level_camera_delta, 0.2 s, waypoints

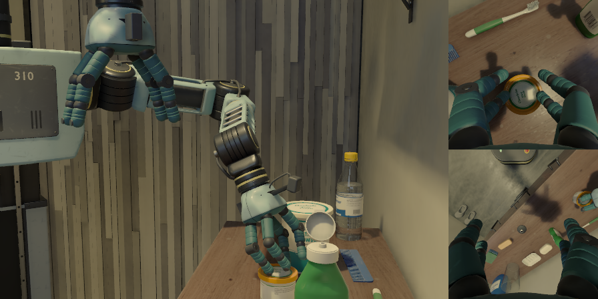R -134 32 600, 0 100 0, 83 0 56, 112, tips 19 -66 131, 19 66 131, -19 66 131, -19 -66 131. L 105 294 755, 37 88 -30, -62 0 -79, 41, tips 19 28 131, 19 -29 131, -19 -29 131, -19 28 131. Camera 372, 0 13 99, 100 0 0

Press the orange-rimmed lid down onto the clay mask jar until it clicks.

R500500500500500500500 L500514501500500500501t500500500i500500500m500500501r500500501
